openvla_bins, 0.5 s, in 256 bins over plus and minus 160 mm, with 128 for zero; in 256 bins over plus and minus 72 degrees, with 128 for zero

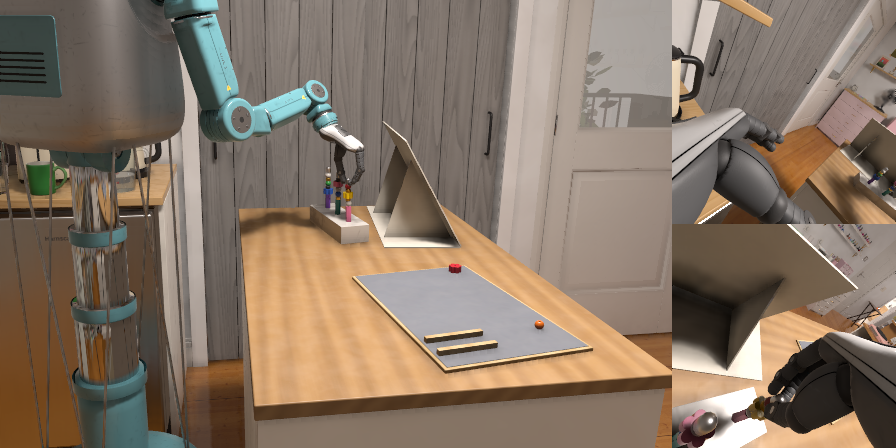R 30 -113 1559, -2 97 26, 86 15 -49, 8, tips 15 35 125, 24 57 125, 6 59 126. L -679 -326 1745, 84 47 -26, -36 12 -93, 96, tips 15 12 123, 21 -106 124, 4 -106 125. Base. Camera 463, 2 -96 -27

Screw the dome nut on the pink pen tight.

131 128 129 128 158 136 0 129 135 125 127 124 127 127 123 126 128 128 128 128 128 128 255 128 128 128 128 128 128 128 128 128 128 128 128
